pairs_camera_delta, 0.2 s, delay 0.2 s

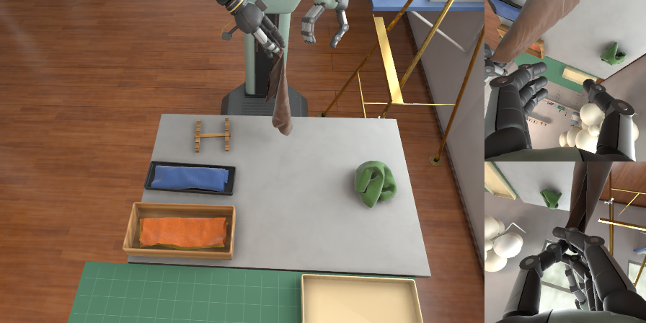R 95 -325 1026, 68 60 43, 6 -63 77, 0, tips 0 -3 144, 23 -8 143, 0 10 149, -23 -5 143. L 230 -351 1032, -18 91 36, 97 10 24, 54, tips 0 37 145, 23 -35 146, 0 -35 147, -23 -35 147. Base. Camera 1870, -4 -54 -84

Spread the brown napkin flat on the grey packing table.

R: position x=-7 y=-1 z=-3 rotation rx=+4.9 ry=+4.4 rz=+4.4 thumb thumb_x=+0 thumb_y=+14 thumb_z=-8 index index_x=+0 index_y=+0 index_z=+0 middle middle_x=+0 middle_y=-17 middle_z=-7 ring ring_x=+0 ring_y=+0 ring_z=+0 | L: position x=-4 y=+8 z=+6 rotation rx=-2.0 ry=+1.3 rz=+3.8 grip=-2 thumb thumb_x=+0 thumb_y=-1 thumb_z=+0 index index_x=+0 index_y=+0 index_z=+0 middle middle_x=+0 middle_y=+1 middle_z=+0 ring ring_x=+0 ring_y=+1 ring_z=+0 | base forward=+0 left=+0 turn_left=+0.0
